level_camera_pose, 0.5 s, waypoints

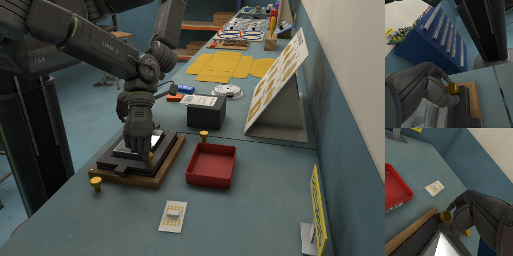R -109 396 604, 0 100 0, 2 0 -100, 21, tips 13 16 104, 12 63 105, 5 37 62, -9 34 55, -18 33 50. L -182 396 800, 0 100 0, 95 0 30, 21, tips 13 -16 104, 13 -63 105, 6 -37 62, -8 -34 55, -18 -32 50. Base. Camera 473, 0 47 88, 100 1 0
R473599401500600500502500400021t500500500i500500500m500500500r500500500l500500500 L455599450500600500595500530021t500500500i500500500m500500500r500500500l500500500 B500500500

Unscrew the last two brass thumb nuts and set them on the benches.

R473599401500600500504500400015t500504500i500495500r500500499l501500499 L455599450500600500595500532015t500495500i500503500
